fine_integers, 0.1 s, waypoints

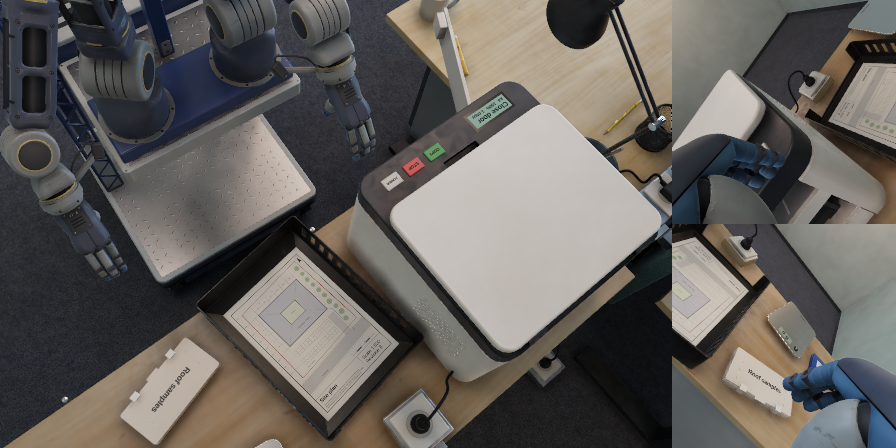R 514 -317 235, 0 0 -100, 100 0 0, 81, tips 13 -10 103, 18 89 104, 3 90 105, -11 90 102. L 580 123 309, 0 0 -100, -100 0 0, 81, tips 13 10 103, 18 -89 104, 3 -89 105, -11 -90 102. Camera 998 -248 1247, -28 26 -92, 56 83 6
51428,-31684,23529,-22216,-22197,21,8060,1251,-1032,10330,1776,8897,10428,329,8961,10529,-1056,8988,10219,58044,12300,30911,22210,-22210,-18,8060,1258,1029,10332,1776,-8899,10427,338,-8948,10526,-1058,-9013,10209

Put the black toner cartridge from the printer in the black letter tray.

53331,-28314,23001,-22734,-20237,-891,8060,1262,-620,10441,1773,8476,10549,329,8787,10525,-1053,8786,10223,58010,15419,33008,22210,-22210,-18,8060,1258,1029,10332,1776,-8899,10427,338,-8948,10526,-1058,-9013,10209
